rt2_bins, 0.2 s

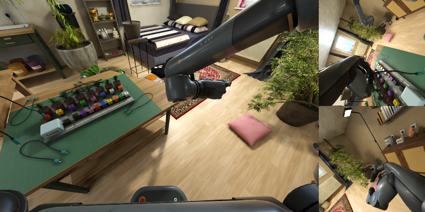R 501 -244 264, 83 -43 -35, -47 -88 -1, 5, tips 17 31 107, 25 62 109, 6 44 75, -13 40 66. L 375 510 310, 44 8 -89, -38 92 -11, 0, tips 15 -43 107, 24 -49 109, 6 -45 63, -14 -43 56. Base. Head -1 47. Camera 129 -2 526, 68 -2 -74, -3 -100 0

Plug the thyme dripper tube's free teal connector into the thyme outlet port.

0 128 128 128 128 128 128 241 128 128 128 128 128 128 128 128 128 128 128 128 128 128 128 128 128 128 255 128 128 128 128 128 128 128 128 128 128 128 128 128 128 128 128 128
